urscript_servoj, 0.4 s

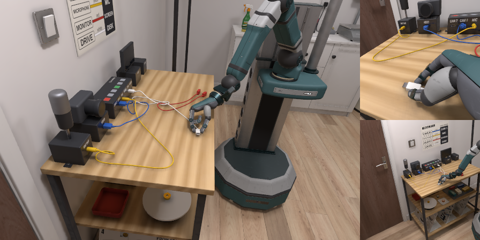R joints 45 35 117 -30 61, 523 -414 13, 74 0 -67, 1 -100 1, 4, tips 16 33 124, 16 61 126, 7 44 67. Torso joints 480. Base. Camera 1243 -420 525, -83 -7 -55, -12 99 5
servoj([0.7877, 0.6192, 2.0409, -0.5263, 1.0607])
rq_move(243)
set_thumb([0.016, 0.033, 0.124])
set_index([0.016, 0.061, 0.126])
set_middle([0.007, 0.044, 0.067])
set_torso([0.480])
set_base([0.000, 0.000, 0.0000])

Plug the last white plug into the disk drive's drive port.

servoj([0.7888, 0.7461, 2.1047, -0.9565, 1.3129])
rq_move(255)
set_thumb([0.015, 0.037, 0.123])
set_index([0.017, 0.055, 0.124])
